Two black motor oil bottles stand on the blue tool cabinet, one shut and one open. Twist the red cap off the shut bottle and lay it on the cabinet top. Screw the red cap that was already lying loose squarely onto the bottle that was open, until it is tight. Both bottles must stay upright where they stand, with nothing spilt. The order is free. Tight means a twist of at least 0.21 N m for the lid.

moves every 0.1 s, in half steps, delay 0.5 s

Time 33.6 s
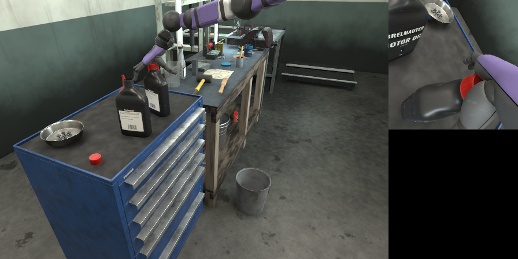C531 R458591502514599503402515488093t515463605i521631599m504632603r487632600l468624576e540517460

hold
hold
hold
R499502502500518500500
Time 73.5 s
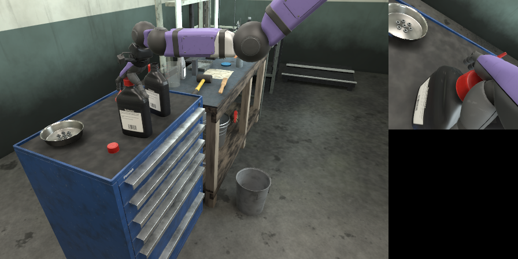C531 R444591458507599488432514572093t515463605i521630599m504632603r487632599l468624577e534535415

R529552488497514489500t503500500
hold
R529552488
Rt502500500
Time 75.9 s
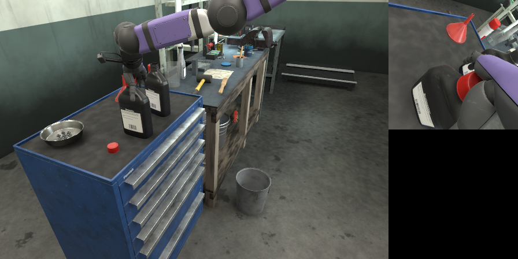C531 R444591457504599485478516596093t515463605i521630599m504632603r487632599l468624577e519519411

R497438501502458501500
R497456501500474500500
R501476498500486500500
hold
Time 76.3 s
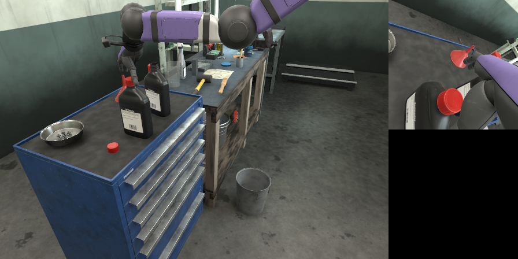C531 R443574460501600497447503585093t515463605i521630599m504632603r487632599l468624577e526528410

hold
hold
hold
hold
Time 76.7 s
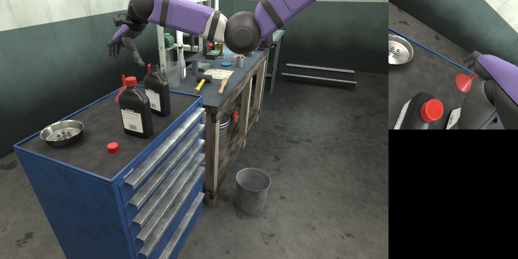C531 R442561460500600501424500564093t515463605i521630599m504632603r487632599l468624577e529530413

hold
hold
hold
hold
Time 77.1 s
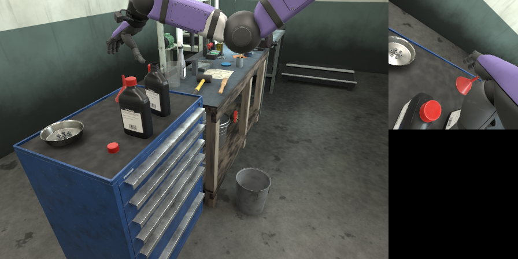C531 R442559460500600501422500563093t515463605i521630599m504632603r487632599l468624577e529530414

hold
hold
hold
hold
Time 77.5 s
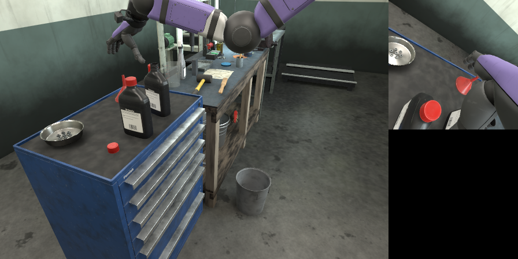C531 R442559460500600501422500563093t515463605i521630599m504632603r487632599l468624577e529530414

hold
hold
hold
hold
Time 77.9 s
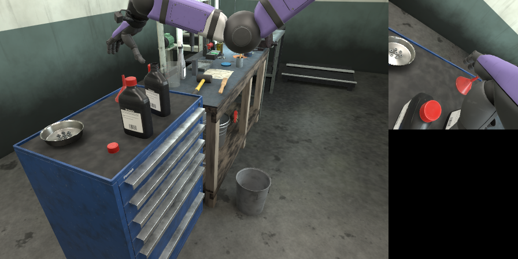C531 R442559460500600501422500563093t515463605i521630599m504632603r487632599l468624577e529530414

hold
hold
hold
hold
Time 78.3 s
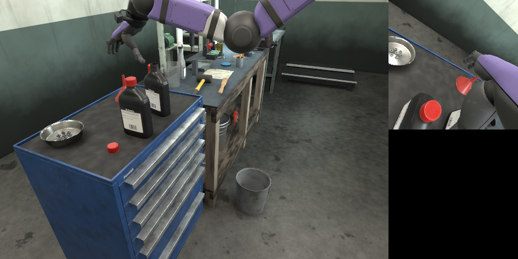C531 R442559460500600501422500563093t515463605i521630599m504632603r487632599l468624577e529530414

done
